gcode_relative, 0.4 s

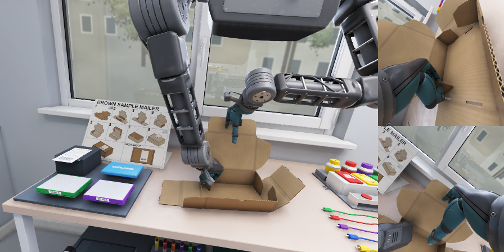R 0 36 1055, 17 2 -99, 98 13 17, 71, tips 15 -12 123, 16 103 125, 6 44 74, -10 41 66. L -28 93 851, 35 15 -93, -65 75 -12, 0, tips 14 -36 106, 19 -49 108, 7 -45 59, -10 -43 56. Base. Camera -611 145 1230, 96 7 -27, 10 -99 9

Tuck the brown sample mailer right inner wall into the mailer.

T1 G91 G1 X48.2 Y3.1 Z-22.4 A0.0 B0.0 C0.0 S72.6
T1 M100 (index) -0.2 0.9 -0.3
